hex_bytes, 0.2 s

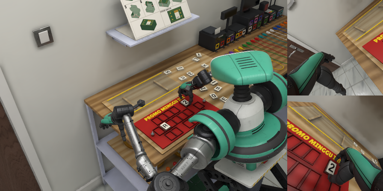R 184 1011 1236, 0 100 0, -64 0 76, 33, tips 15 14 125, 15 80 125, 6 44 74, -10 40 66, -21 39 58. L -165 917 914, 0 100 -1, 64 -1 -77, 96, tips 15 12 123, 21 -106 124, 4 -106 125, -13 -107 122, -28 -104 102. Base. Camera 1898, -3 62 79, 100 5 0

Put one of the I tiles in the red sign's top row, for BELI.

78388B73E7FF801838AEC7FE8258008007DC8008008008008008008007F97FD80C800800800800800800000800800800800800800800800800800800800800800800800800800
